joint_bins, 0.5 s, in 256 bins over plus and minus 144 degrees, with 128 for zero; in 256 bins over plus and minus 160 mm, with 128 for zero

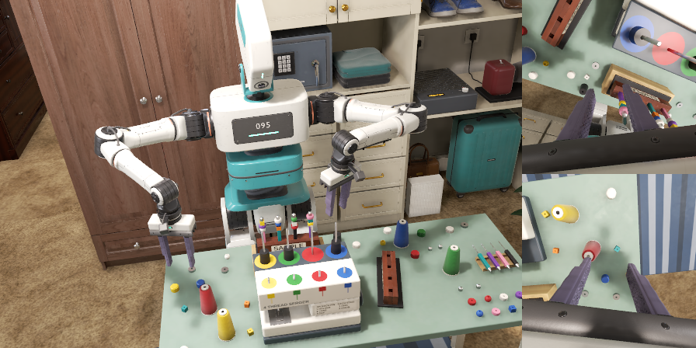R joints 113 56 -119 101 -79 79 -124, 465 -314 232, 1 0 -100, -27 -96 0, 61. L joints 97 51 -87 114 -73 95 -86, 373 193 285, -14 -8 -99, 50 -87 0, 48. Torso joints 396. Base. Camera 1663 -105 1270, -84 5 -54, 11 99 -9

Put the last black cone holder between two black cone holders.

128 128 128 128 128 128 128 122 119 138 124 142 122 121 124 96 128 128 128 128
